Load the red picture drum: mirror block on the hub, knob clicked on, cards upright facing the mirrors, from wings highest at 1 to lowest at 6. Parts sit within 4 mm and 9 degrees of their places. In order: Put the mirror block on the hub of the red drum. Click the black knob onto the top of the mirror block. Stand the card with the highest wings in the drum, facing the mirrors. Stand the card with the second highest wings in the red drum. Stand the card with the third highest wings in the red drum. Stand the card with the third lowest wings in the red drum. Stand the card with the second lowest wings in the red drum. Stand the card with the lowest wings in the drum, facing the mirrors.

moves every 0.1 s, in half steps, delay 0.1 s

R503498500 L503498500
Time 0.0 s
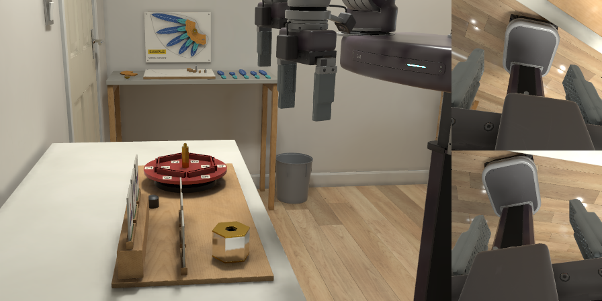C517 R524543527499600500457500590094e559429549 L531553462501600500457500590094e572440469

B502504500
B507513500
B513525500
B520536499
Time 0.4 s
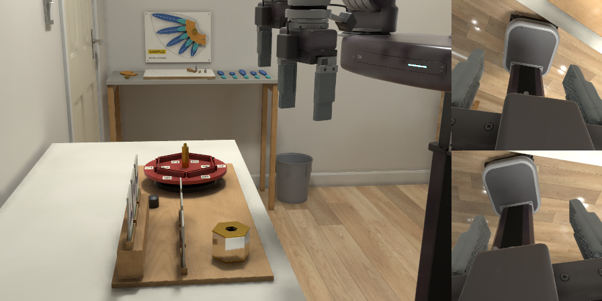C517 R524543525499600499457500590094e559429546 L531552459501600499457501590094e572440466

B525545499
B527550500
B528552500
B527550499
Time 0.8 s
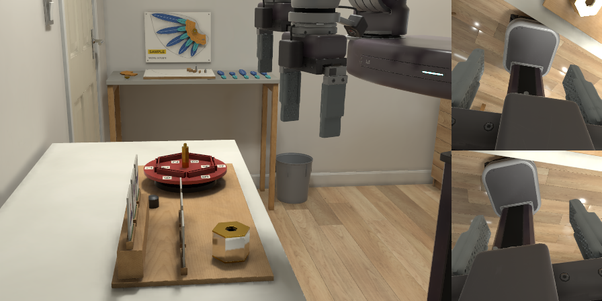C517 R523543500499600500457500590094e558429525 L530553434501600500457500590094e571440445

B524545499
B520537500
B514527500
B508516500
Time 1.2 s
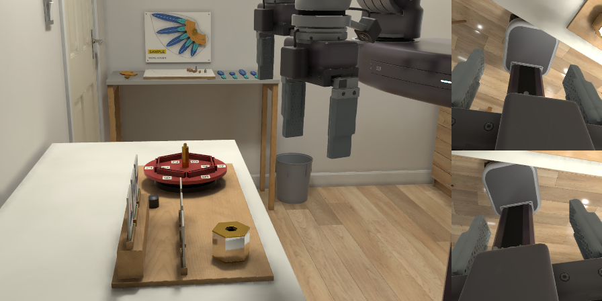C517 R522543478499600501457499590094e557429503 L529553412501600500458500591094e570440422

hold
hold
hold
hold
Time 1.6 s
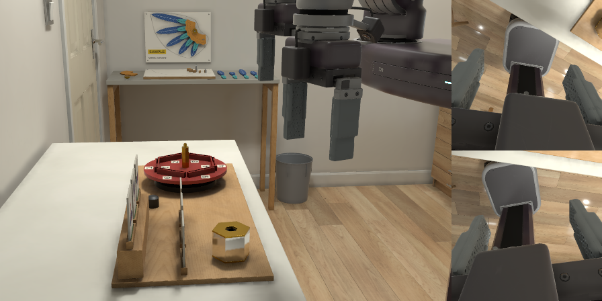C517 R522543477499600500457500591094e557429498 L529553411501600500458500591094e570440418

hold
hold
hold
hold
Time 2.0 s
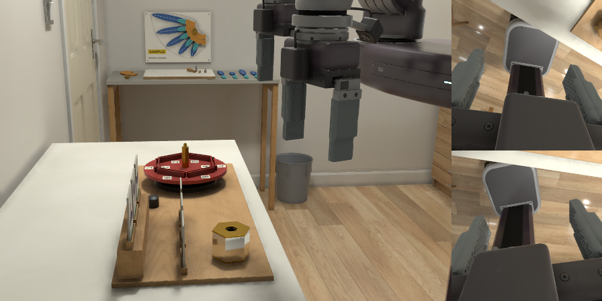C517 R521543476499600500457500590094e557429498 L529553410501600500458500591094e570440418

hold
R486500491500504500497
R469504474500510500489
R446526455500516500500
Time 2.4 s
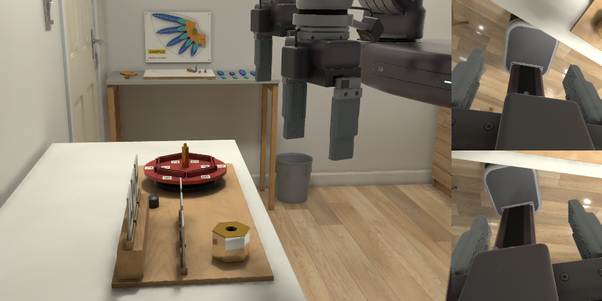C517 R519543475500600500459500591083e555430497 L529553411501600500458500591094e570440418

R431552444500520500495
R437584451500520500500
R452608462499516501500
R470622476497510503500
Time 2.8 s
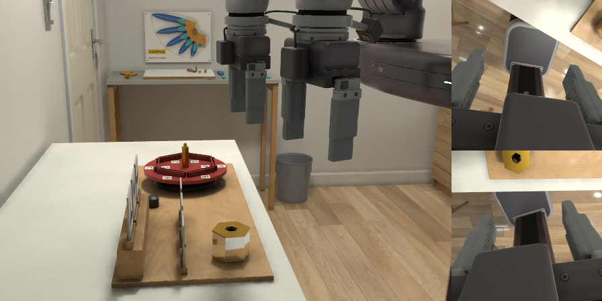C517 R506558464501600501473499596078e540440486 L528553411501600500458500591094e570440418

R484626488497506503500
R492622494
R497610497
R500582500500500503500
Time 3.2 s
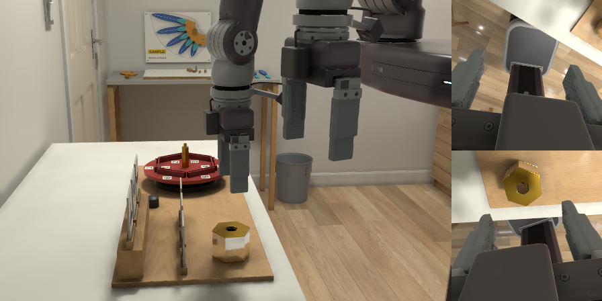C517 R501585461501600500477500597078e525461476 L529553411500600500458500591094e570440418

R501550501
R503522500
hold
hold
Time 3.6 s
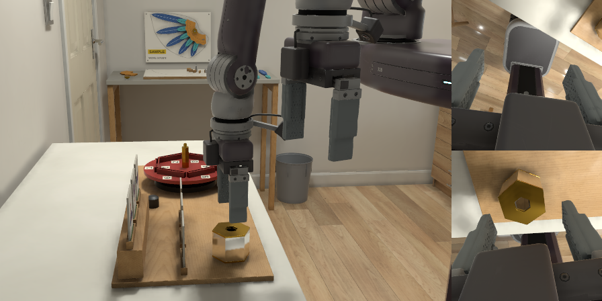C517 R501595461500600500477500597078e521472473 L529553411501600500458500591094e570440418

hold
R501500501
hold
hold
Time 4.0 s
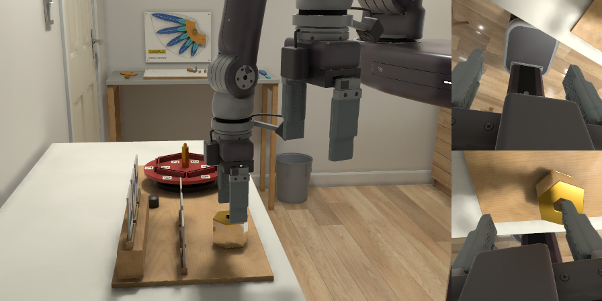C517 R501595461500600500477500597078e521472473 L529553411501600500458500591094e570440418

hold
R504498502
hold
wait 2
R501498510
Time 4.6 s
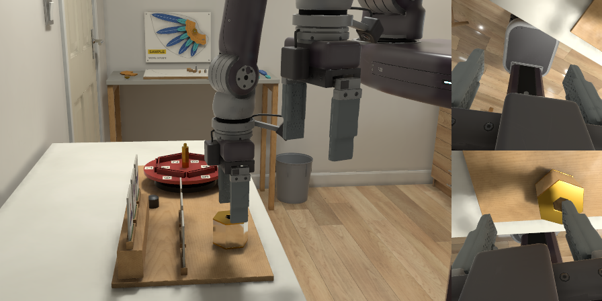C517 R502595461500600500477500597078e521472473 L529553411501600500458500591094e570440418

R502498523
R502498538500498500500
R502498550
R502498544500498500500
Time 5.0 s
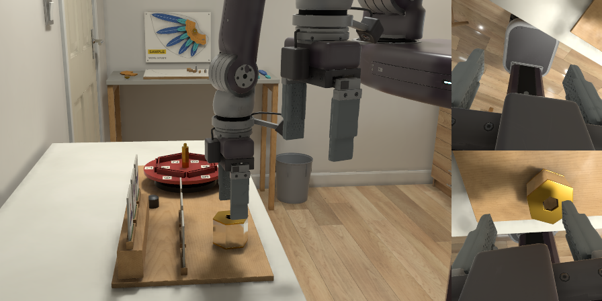C517 R502595466500600500476500597078e520471476 L529553411501600500458500591094e570440418

R503498530
hold
R503498503
hold
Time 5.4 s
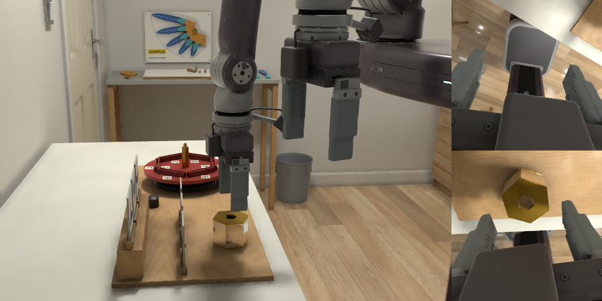C517 R502595472500600500475500597078e518471481 L529553411501600500458500591094e570440418

hold
hold
hold
hold
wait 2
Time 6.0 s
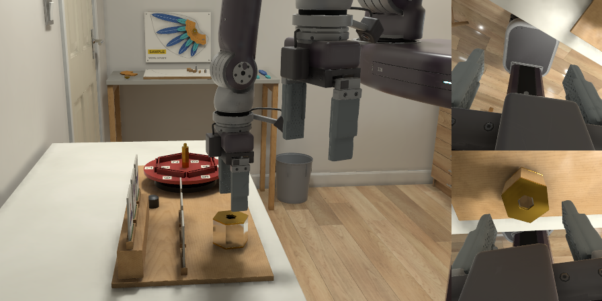C517 R502595472500600500475500597078e518470481 L529553411501600500458500591094e570440418

R500510500
R501526501
R501542501
R501554501
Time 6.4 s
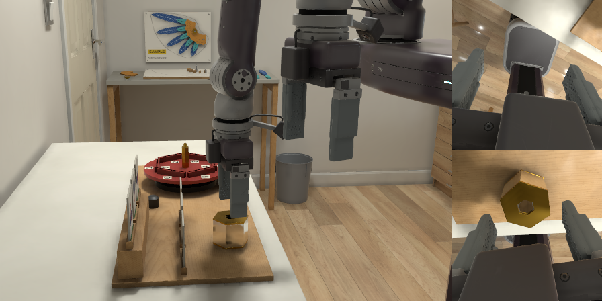C517 R502599473500600500475500597078e517473480 L529553411501600500458500591094e570440418

R503546500499498501500
R503528500499498501492
R503514500
hold
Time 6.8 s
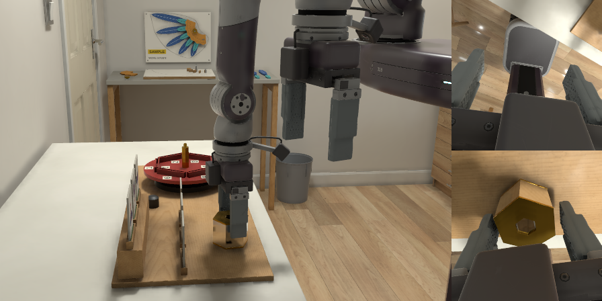C517 R502608473500600500474500597070e515482479 L528553411501600500458500591094e570440418

hold
R501498501500500500460
R501498501500500500460
R501500501500500500490
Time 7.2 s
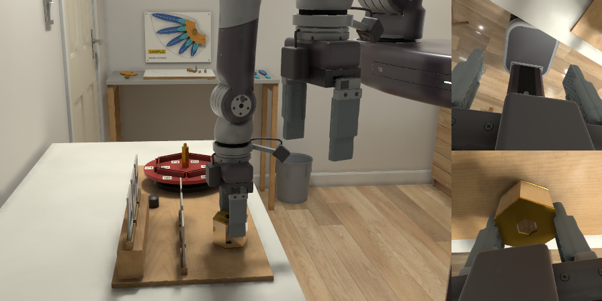C517 R502609473500600500474500597057e514483479 L529553411501600500458500591094e570440418

R501500501500500500490
R501500501500500500490
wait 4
R501482501
R501462501
